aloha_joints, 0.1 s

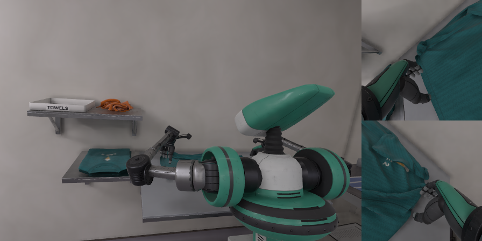R joints 80 66 -58 103 64 -72 34, 598 -308 884, -3 1 -100, 100 0 -3, 55, tips 15 12 124, 21 82 125, 4 82 125, -13 82 122, -28 84 110. L joints 81 58 -56 100 58 -75 37, 624 271 898, 1 0 -100, -100 1 -1, 66, tips 14 -7 125, 21 -87 125, 4 -87 126, -13 -88 122, -28 -90 109. Torso joints 155. Base. Camera -484 488 1354, 95 -23 -19, -22 -97 9
[1.410, 1.008, -0.975, 1.747, 1.009, -1.317, 0.640, 0.68, 0.014, -0.007, 0.125, 0.021, -0.087, 0.125, 0.004, -0.087, 0.126, -0.013, -0.088, 0.122, -0.028, -0.090, 0.109, 1.392, 1.152, -1.005, 1.795, 1.113, -1.255, 0.600, 0.57, 0.015, 0.012, 0.124, 0.021, 0.082, 0.125, 0.004, 0.082, 0.125, -0.013, 0.082, 0.122, -0.028, 0.084, 0.110, 0.155, 0.000, 0.000, 0.000]

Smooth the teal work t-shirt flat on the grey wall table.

[1.408, 1.008, -0.975, 1.746, 1.010, -1.315, 0.640, 0.69, 0.015, -0.006, 0.125, 0.021, -0.087, 0.125, 0.004, -0.087, 0.126, -0.013, -0.088, 0.122, -0.028, -0.090, 0.109, 1.426, 1.061, -1.014, 1.653, 1.095, -1.251, 0.534, 0.61, 0.015, 0.009, 0.124, 0.021, 0.085, 0.125, 0.004, 0.085, 0.125, -0.013, 0.085, 0.122, -0.028, 0.088, 0.110, 0.156, 0.000, 0.000, 0.000]
